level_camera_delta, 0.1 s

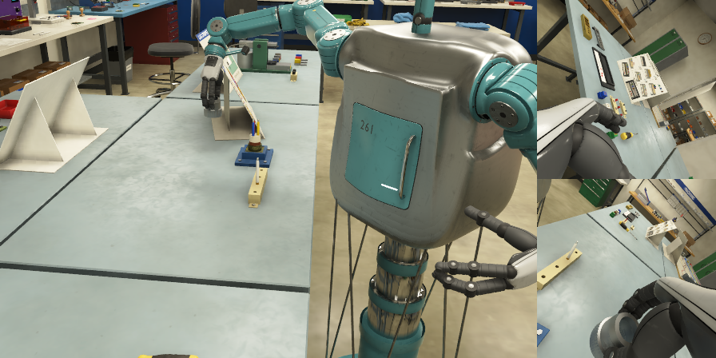R -160 424 1510, -1 100 0, -27 0 -96, 39, tips 15 20 124, 24 74 125, 7 74 125. L 279 370 625, -82 -5 57, 54 -38 75, 96, tips 15 12 123, 21 -106 124, 4 -106 125. Base. Camera 619, 1 41 91, 100 -2 0

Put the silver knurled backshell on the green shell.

R526500506500481499485t501519496i499490498m500490497 L500500500 B500500500
